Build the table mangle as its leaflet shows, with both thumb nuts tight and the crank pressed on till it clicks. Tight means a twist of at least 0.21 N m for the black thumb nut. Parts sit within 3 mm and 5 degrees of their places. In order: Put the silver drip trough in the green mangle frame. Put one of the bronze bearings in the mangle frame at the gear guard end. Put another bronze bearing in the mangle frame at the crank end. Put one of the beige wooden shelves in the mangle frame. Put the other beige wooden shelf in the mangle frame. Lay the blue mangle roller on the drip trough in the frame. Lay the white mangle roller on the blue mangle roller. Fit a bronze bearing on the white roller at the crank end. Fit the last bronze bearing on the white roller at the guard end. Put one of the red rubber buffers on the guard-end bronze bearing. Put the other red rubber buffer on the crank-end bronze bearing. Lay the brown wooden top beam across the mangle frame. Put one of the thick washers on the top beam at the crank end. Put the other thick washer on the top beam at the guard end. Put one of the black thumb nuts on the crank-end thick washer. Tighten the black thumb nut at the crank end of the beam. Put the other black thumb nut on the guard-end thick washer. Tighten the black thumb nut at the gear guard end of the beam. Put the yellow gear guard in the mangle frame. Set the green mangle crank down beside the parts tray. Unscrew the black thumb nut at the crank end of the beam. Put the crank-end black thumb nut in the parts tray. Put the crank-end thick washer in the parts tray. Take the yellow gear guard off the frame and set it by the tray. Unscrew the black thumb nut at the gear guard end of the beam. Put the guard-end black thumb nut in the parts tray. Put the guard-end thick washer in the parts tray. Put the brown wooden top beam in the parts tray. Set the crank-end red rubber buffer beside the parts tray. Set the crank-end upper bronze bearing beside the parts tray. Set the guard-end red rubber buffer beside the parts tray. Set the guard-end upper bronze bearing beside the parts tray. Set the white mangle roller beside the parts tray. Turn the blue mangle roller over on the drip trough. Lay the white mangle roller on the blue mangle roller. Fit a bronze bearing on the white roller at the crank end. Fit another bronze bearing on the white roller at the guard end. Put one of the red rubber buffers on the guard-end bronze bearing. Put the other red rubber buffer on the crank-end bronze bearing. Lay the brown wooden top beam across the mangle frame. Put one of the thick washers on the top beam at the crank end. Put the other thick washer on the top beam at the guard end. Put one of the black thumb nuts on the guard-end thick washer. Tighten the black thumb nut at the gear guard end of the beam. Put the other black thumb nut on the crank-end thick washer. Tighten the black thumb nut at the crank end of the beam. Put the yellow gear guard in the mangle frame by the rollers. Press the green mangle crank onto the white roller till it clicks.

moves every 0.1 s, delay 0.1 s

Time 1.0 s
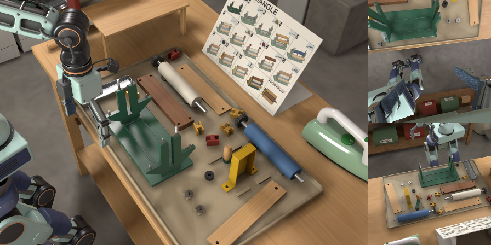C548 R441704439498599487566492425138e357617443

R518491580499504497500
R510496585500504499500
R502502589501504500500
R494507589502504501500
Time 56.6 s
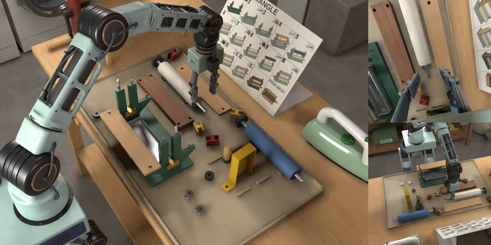C548 R516756513499600498582502557062e455659461

R516514516e513526509
R509512508
R504509504
R502505502
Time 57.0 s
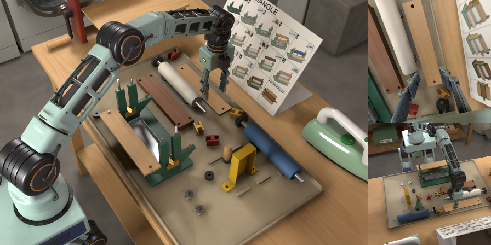C548 R522761519499600499582501557062e459668463

hold
R500501500
hold
hold
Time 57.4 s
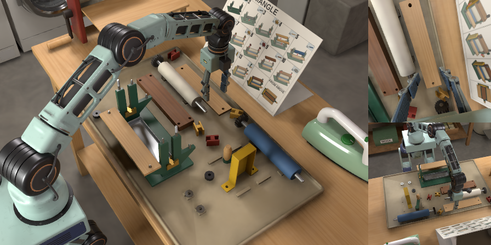C548 R522762519500600499583501556062e459668463

R500501500
R500507500
R500513500500499500500
R500515500
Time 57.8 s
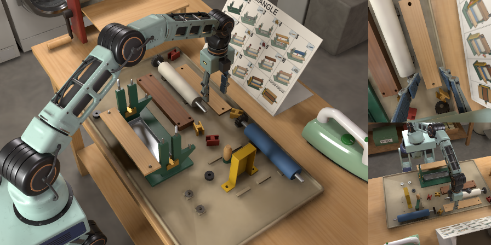C548 R522766519500600499582501557062e460669464

R500513500
R500510500
R500506500
hold
